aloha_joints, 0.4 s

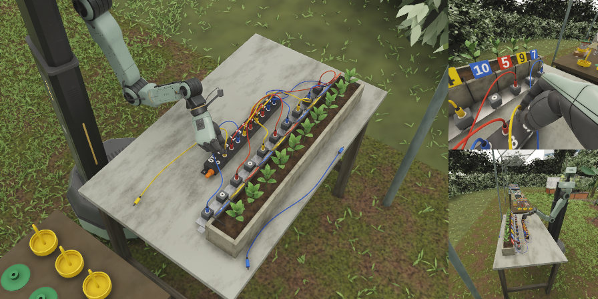R joints 68 16 111 -20 -83 67, 265 -593 873, 39 -34 -86, -65 -76 1, 0, tips 21 47 147, 23 66 149, 8 54 76, -14 51 67. Torso joints 552. Base. Camera -380 -1541 2270, 36 52 -77, 83 -56 0
[1.192, 0.275, 1.934, -0.356, -1.457, 1.171, 0.00, 0.021, 0.047, 0.147, 0.023, 0.066, 0.149, 0.008, 0.054, 0.076, -0.014, 0.051, 0.067, 0.552, 0.000, 0.000, 0.000]

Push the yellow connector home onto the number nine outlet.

[1.192, 0.271, 1.892, -0.358, -1.434, 1.179, 0.00, 0.022, 0.062, 0.142, 0.025, 0.051, 0.142, 0.008, 0.054, 0.075, -0.014, 0.051, 0.067, 0.551, 0.000, 0.000, 0.000]
